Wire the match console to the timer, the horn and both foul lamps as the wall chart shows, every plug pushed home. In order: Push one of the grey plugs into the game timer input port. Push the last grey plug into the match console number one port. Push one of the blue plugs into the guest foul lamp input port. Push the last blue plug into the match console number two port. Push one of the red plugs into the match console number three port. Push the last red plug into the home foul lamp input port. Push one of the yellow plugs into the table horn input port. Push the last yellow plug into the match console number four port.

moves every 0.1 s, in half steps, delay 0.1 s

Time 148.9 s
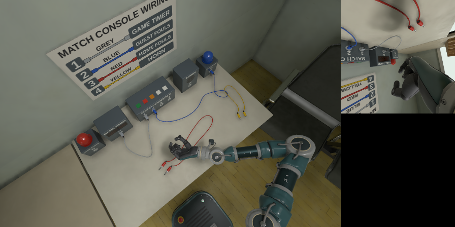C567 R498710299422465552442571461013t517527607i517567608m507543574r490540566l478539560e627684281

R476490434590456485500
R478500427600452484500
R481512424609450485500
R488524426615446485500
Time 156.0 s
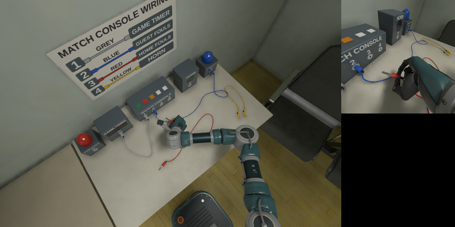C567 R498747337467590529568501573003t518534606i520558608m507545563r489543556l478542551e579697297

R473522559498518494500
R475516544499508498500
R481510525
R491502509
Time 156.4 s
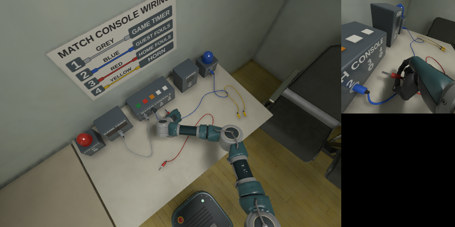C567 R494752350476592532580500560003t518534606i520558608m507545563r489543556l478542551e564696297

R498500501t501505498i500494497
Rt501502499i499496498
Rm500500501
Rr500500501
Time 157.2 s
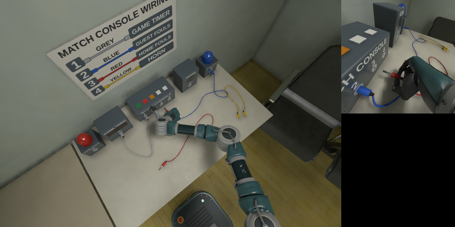C567 R493753353476591533580500560003t518533606i518558608m507545564r490543557l479541552e561696296

R481494513500508500500i501496499m500499502l500499501
R485496513500506500500t500502499r500500501
R492498507
hold
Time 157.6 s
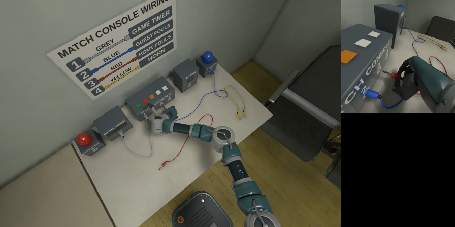C567 R490752355478591534583499556003t518533607i519558609m507544566r490542558l478541553e556696295

Rm500500501l501500501
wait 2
R498498501500492500500
R497498505500488500500
R496498508500490500500
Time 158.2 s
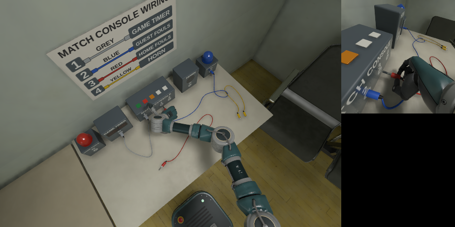C567 R489752355477591534582499557003t518533607i519558609m507544567r490542559l479540554e556696295

R494500506
R492498507
R494498506
hold
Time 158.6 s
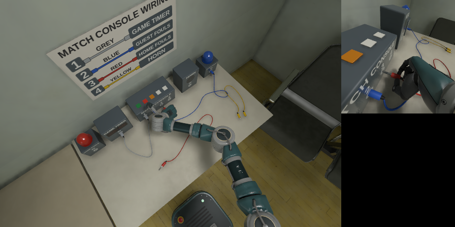C567 R488752358476591533580499561003t518533607i519558609m507544567r490542559l479540554e555695295

R497498499
hold
hold
hold
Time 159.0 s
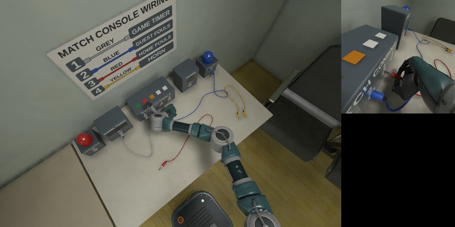C567 R488752358476591533580500561003t518533607i519558609m507544567r490542559l479540554e555695295

R497498503t500504498i501494497
R492498509t500507496i501492495m500500499r500500499l500500499
R489498512m500501498r500500498l500501498
R487498513t500508496i501491495m500500497
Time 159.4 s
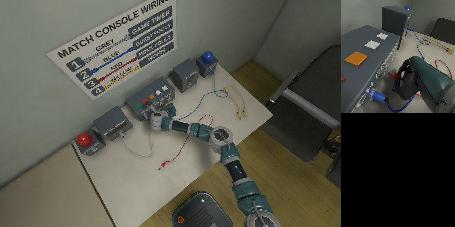C567 R487752360476591533580500561003t518533606i518558608m507544566r490542558l478541553e553695295

R485496513t501509496m500501498r500501498
R485498513t501510495i502489494
R485496513t502512494i503488493m500500499l500500499
R484496516t503513493i503486492
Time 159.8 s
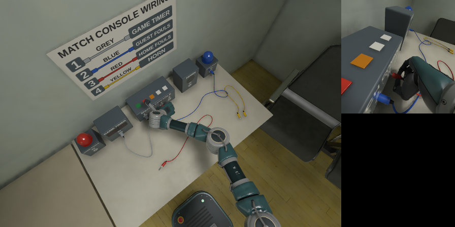C567 R485752362476591533580499560002t517534606i518558608m507545563r490543556l478541551e550695294

R484496516t504515493i502484490
R485496513t505516492i500482488
hold
Ri504483489
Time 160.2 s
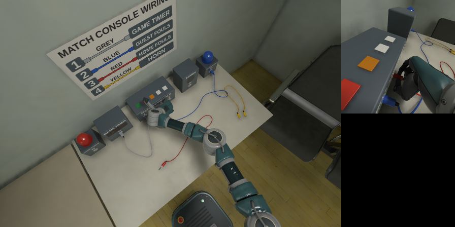C567 R483752364476591533580499560002t515535605i518558608m507545563r490543556l478541551e546695293

hold
hold
R492498503
R491498503t504512495i503487492
R496498499t502504499i501495498
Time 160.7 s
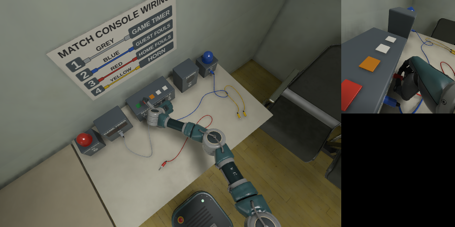C567 R483752365476591533580499560002t515535605i518558608m507545563r490543556l478541551e545695293

R502498493t500499500i500501500
R504498492t500498500
R504496492t500497501i500501500
R504490492t500497501i500501500
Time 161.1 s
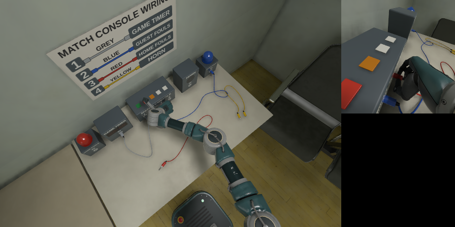C567 R483752364476591533579499561004t515533605i518560609m507545563r490543556l478541551e546695293

R507482489t500497500i500502500
R509470484t501495501i499507499m500499504r500498503l500500502
R512460479500496500500t501497500i499506499m500498507r500497504l500499503
R515454461503484503500t502499500i500503499m500499507r500498507l501498506
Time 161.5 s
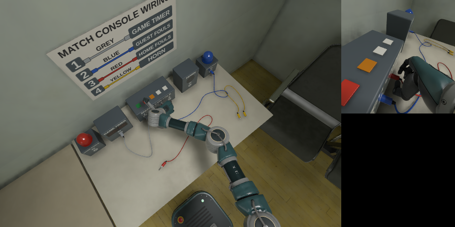C567 R484748362475591533579499561012t515528607i517565608m507544565r490542558l478541552e549693294

R516456440504468507500m499500506l501499503
R518470422508454510500t501500500m499501504r500500504
R516482417509446514500m500501503l500500502
R515492411507442515500m500500502r500500502
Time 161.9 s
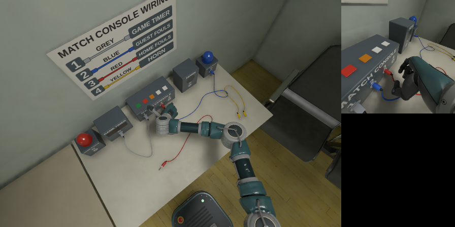C567 R487741350464588530563500578012t517528606i518567608m506544573r490540564l479540556e567690298

R513492411506440513500
R512494410505438509500l500500502
R512496410503438508500
R512498410499438504500
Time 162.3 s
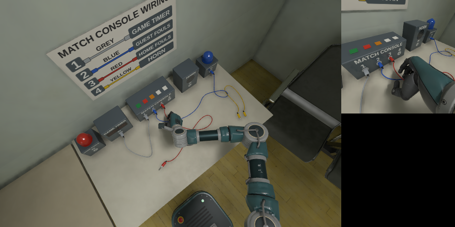C567 R490739330446584512521499598012t517528606i518567608m506543574r490540566l478539559e593689297

R511500412499438503500
R511504412499438503500
R510510410498438501500
R508516411498438501500
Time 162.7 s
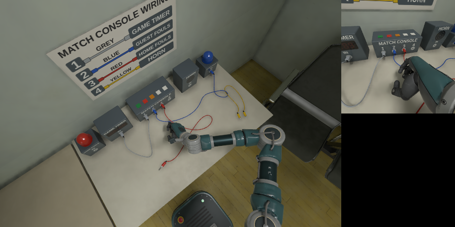C567 R492739314445583492485500599012t517528606i518567608m506543574r490540566l478540559e603687294

R506520411500438500500
R508526415500440500500
R508528422500444500500
R505526433498452501500
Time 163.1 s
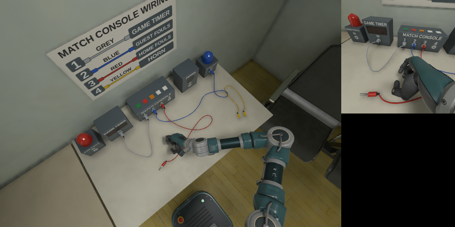C567 R494744296453583470446500584012t517528606i518567608m506543574r490540566l478540559e610685291

R504522444497460499500
R502516455499470498500
R502510468500478500500
R502506480
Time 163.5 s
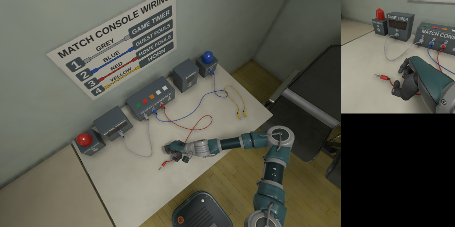C567 R495748285463583458425500566012t517528606i518567608m506543574r490540566l478540559e610683291

hold
hold
hold
R489506491503498497500
R477516482508498493500
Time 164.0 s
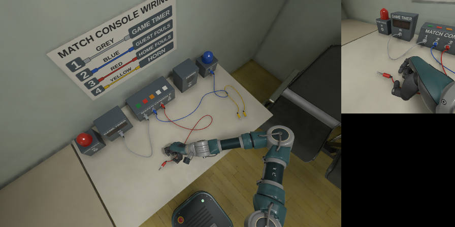C567 R496748284464583458424500565012t517528606i518567608m506543574r490540566l478540559e610683291

R465528472513498489500
R461534466515498489500e444528516
R465538470513498489500
R473538477510498492500
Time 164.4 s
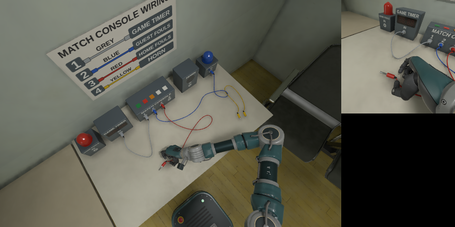C567 R490754280470588463423500564012t517528606i518567608m506543574r490540566l478540559e602688294

R484536484
R492528488
R497516492502500499500
R499504496
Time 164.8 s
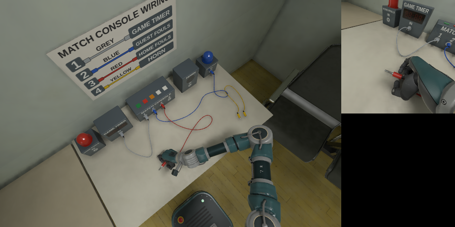C567 R486761277473590467423500563012t517528606i518567608m506543574r490540566l478540559e596693295

hold
hold
hold
R497500503500506500500
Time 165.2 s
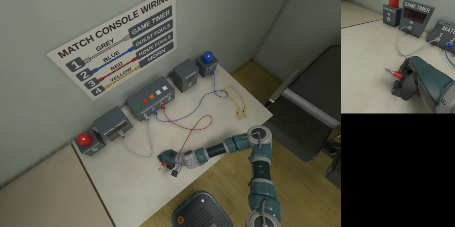C567 R486761276473591467423500563012t517528606i518567607m506543574r490540566l478540559e595693295

R495498510500512500500i499500500
hold
hold
hold
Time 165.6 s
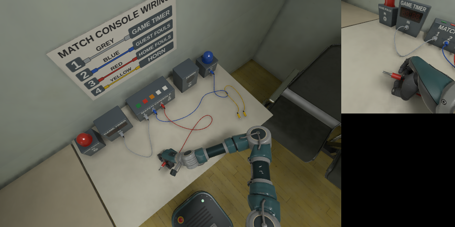C567 R485761278472591469426500567012t517528606i517567607m506543574r490540566l478540559e595694295

R499500498
R499502498
R499504498t500503500i500497500
R499506498t500505500i500495500
hold
Ri501495500
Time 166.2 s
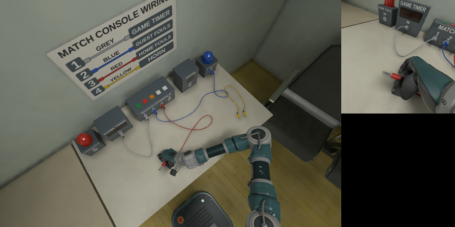C567 R485761278471591469426500567008t518531606i518563607m506543574r490540566l478540559e595695295

Ri501496500
Rt499502501i500496501
Rt500498500i499500500
Rt500500499i500499499m500500499
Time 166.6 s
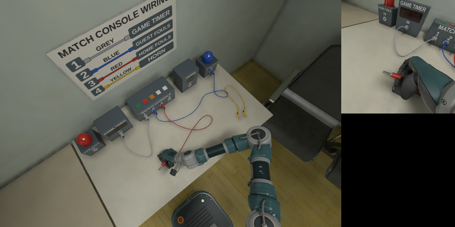C567 R485761278471591469426500567004t518532606i518560608m506543574r490540566l478540559e595695295

Rt500503498i501497498m500500497r500500497l501500498
Rt500505498i501496498m500500497
R501494496t500506498i501494498m500500497r500500497l501501497
R501472496500502500500m500500497r500500497
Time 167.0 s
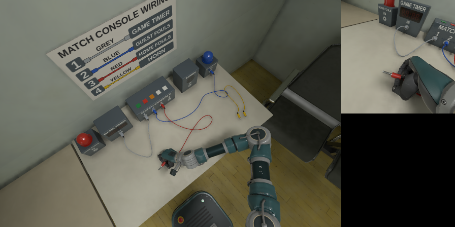C567 R485762278472591469426500567003t518533605i519559606m506543572r490540564l479540558e595695295

R496446499499512503500t500506498i501494498m500500497l501500498
R488424502497530503500t500503499i500496499m500500497r500500497l500500498
R481424500497544503500t500502499i500497499m500500497l500500498
R477434499499554503500i500496499m500500497r500501497l500500498
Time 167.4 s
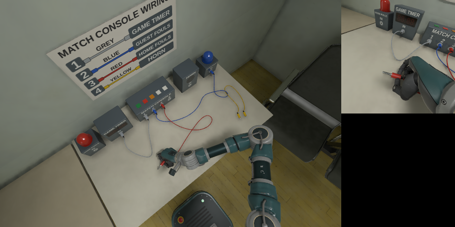C567 R484751279466590471436500576002t518534606i518559608m506543567r490540560l479540554e594693295

R477454499500554500500t500503499i501495498m500500497l500501498
R478470499501546497500t500504498i501494497m500501498r500501498l500501498
R483482499503536495500t500505497i501493496m500501498e439504508
R487488500503528495500t501506497m500501499r499501499l500501499
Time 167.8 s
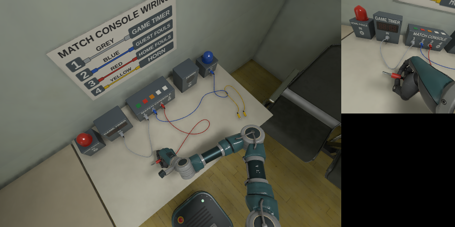C567 R479742280459590484465500594003t518534606i518559608m506544564r490541557l478541552e583695297

R491494499503518497500t501505498i501494497m500501499
R495496497t501504498r500501499
Rt500502499i500497498r500501499
Rm500500501r500501500
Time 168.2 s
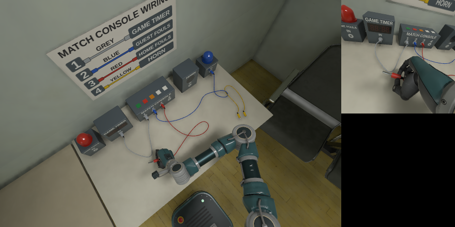C567 R478741280459591490475500597003t518534606i518559607m506545563r490542556l478542551e579696297

Rl501499500
Ri501496498r500500501 B500500501
B503499508
B508498520
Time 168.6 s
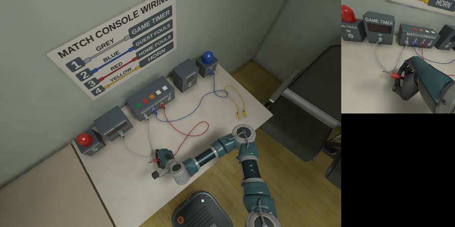C567 R478741280459591490475500597003t518534606i518559607m506545564r490543557l478541551e578696297

B515497536
R498502501499502498500 B520496551
B525495563
B528494572
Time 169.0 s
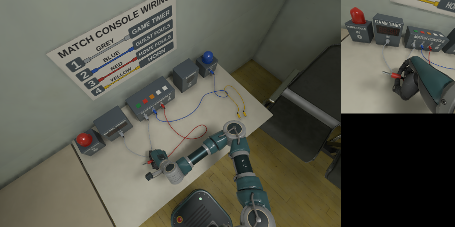C567 R465741277461591485465500594003t518534606i519559607m506545564r490542557l479541551e559696307

B530494577
B531494580
R501498496 B531495578
B529495573
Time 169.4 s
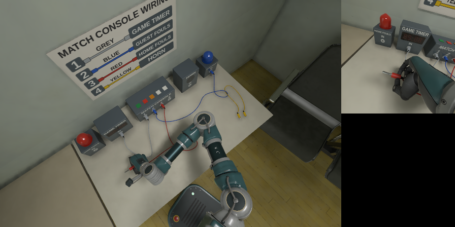C567 R443741270464591478448500586003t518534606i519559607m506545564r490542557l479541551e533696315

B526496565
B521496555
B516497542
B510497528
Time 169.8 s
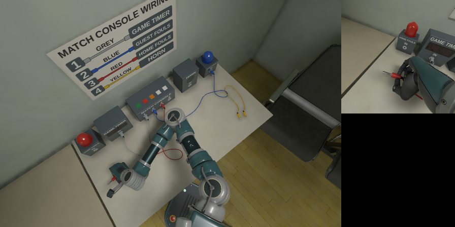C567 R422741257469591472433500574003t518534606i519559607m506545564r490542557l479541551e503695319

hold
hold
hold
hold
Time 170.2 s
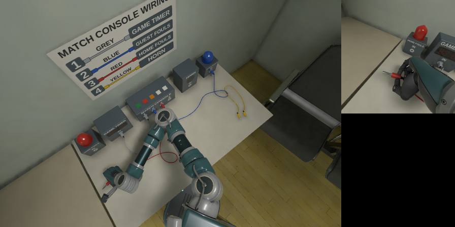C567 R418741253471591471429500571003t518534606i519559607m506545564r490542557l479541551e495695319

hold
R498500501500510500500
R497498505499520503500
R494498508499532504500
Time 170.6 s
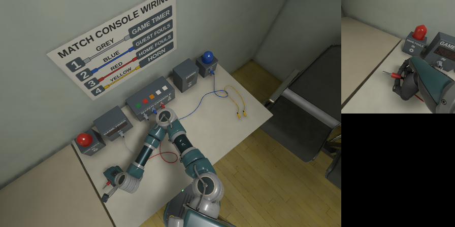C567 R418741254470591471431500572003t518534606i519559607m506545564r490542557l479541551e495696319

R491498511499542504500
R489500512497552505500t501502499l500500501e456508470
R488500515497558505500t501503499i501495498e445486468
R486500515499560504500t501504498i501494497r500501499l500501500e436464466
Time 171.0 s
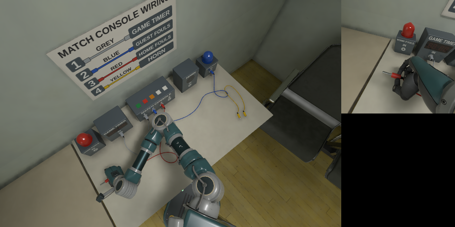C567 R416741256460589479453500588003t518534606i519559607m506545564r490542557l479541552e489699315

R486498515501560504500t500505498i501493497m500500499e433454463
R486500515501560502500t500506497i501493496l500500499e435454458
R486502515501560502500t500507497i501492496e439452455
R484502516500560500500t501507497e441452450
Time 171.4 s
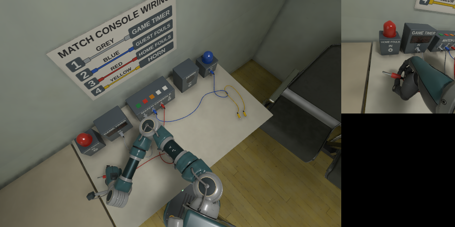C567 R412741261453588497493500600003t518534606i519558607m506545563r490543556l478542551e476691307

R484506516501560497500t501508497e448456452
R482508516499560498500e451458447
R482514516499560496500e454460446
R482518516499560496500e461466447
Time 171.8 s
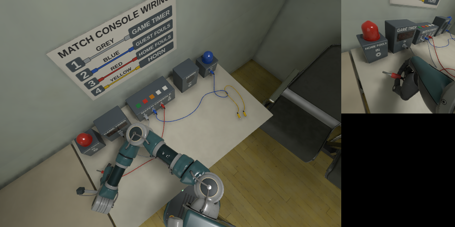C567 R409743265456588516534500594003t518534606i518558607m506545563r490543556l478542551e465682297

R482524516496560495500e465472446
R481524519496556495500e470486449
R480526521496550495500e477502455
R475526532496538495500e481510462
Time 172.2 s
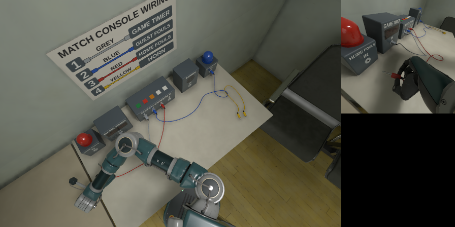C567 R406747270468590530569500572003t518534606i518558607m506545563r490543556l478542551e458676286

R467524540497526497500e485518469
R469516540500512500500t501507497i501493497e491516480
R478512528t501506497i501494497
R489506516t501507497i501493497
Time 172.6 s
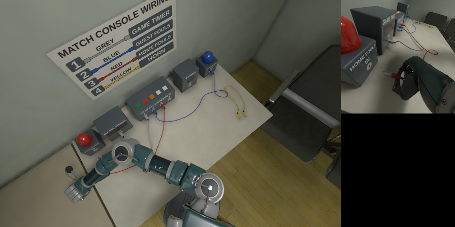C567 R399753278477591534583500556003t518534606i518558608m506545563r490543556l478542551e455679280

R496500506500500500500t501504498i501495498
Ri501496498
Rt500503499m500500501
Rr500499501l501500501
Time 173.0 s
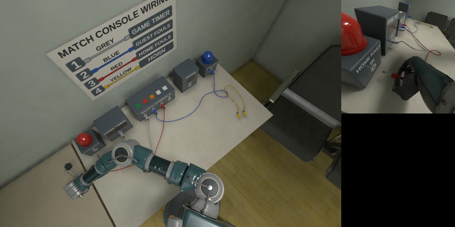C567 R398753280477591534583500556003t518534606i518558608m506545563r490543556l478542551e455679280

hold
hold
R497496509500498500500
R492494520500496500500m500499501
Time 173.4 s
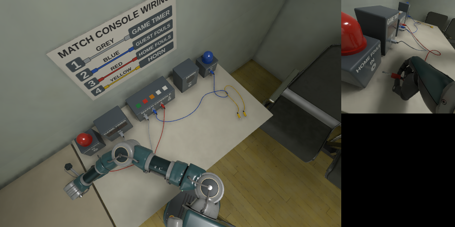C567 R398753279477591534583500556003t518533607i519558608m506545564r490542557l479542552e455679280

R489494525i500497498m500499502r500500501l500499501
R489496518500498500500
R493498511
Rt501503499m500500501
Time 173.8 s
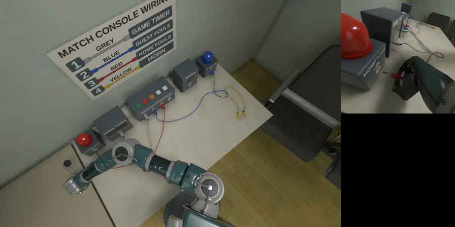C567 R396752284477591533582500558003t518533607i518559608m506544565r490542558l478541553e455679281

hold
hold
R500498500
R497498503
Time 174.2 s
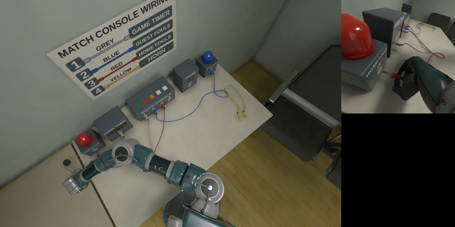C567 R395752284477591533581500558003t518533607i518559608m506544566r490542558l478541553e455679281

R496498506
R496498508
R496498508t500503498m500500501r500499501l501500501
R494498506
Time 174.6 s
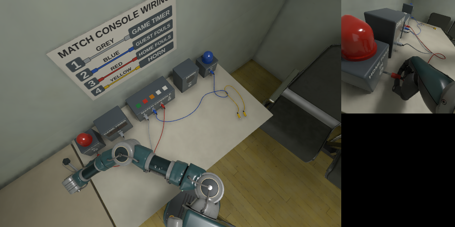C567 R394752286477591533581500558003t518533607i518559608m506544566r490542558l478541553e455679280

R497500503
hold
hold
R501498497
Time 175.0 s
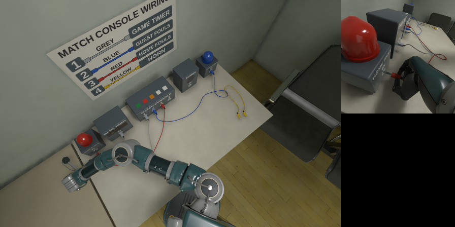C567 R394752287477591533581500558003t518533606i518559608m506544567r490541559l479541554e455680280

hold
R498498501t500505498i501495498
R496498506t500508497i501492497m500500499r500501499l500500499
R492498509m500501498r499501498l500501498
R489498512i502492496m500500497
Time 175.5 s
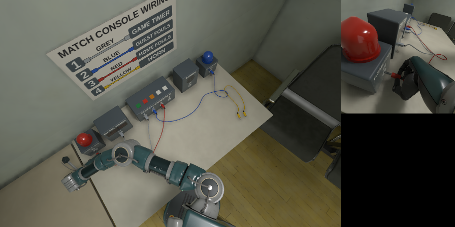C567 R393752288477591533581500558002t518534606i518558608m506544567r490542559l479541554e455680280

R489498512m500501498r500501498
R487498517t502509496i502490495m500501498l500500499
R485498518t503511495i502488494
R485496518t503512494i502487492
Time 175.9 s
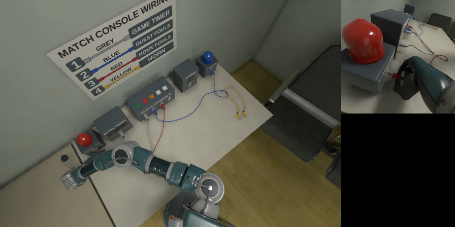C567 R391752290477591533582499558002t517535606i519559608m506545563r490543557l478541551e454681278

R487496517t503513493i502485491
R485496518t504514493i502483489
R487496517t505515492i502482488
hold
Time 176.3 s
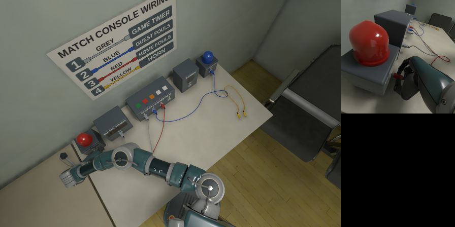C567 R389752292477591533582500558002t515536605i519559608m506545563r490543556l478541551e454682277

Ri504483489
hold
hold
R494496506
R492496507
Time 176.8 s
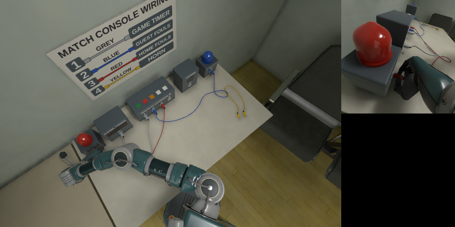C567 R389753293477591533581500558001t515536605i518559608m506545563r490543556l478541551e454682276

R492496507
R492496507
hold
hold
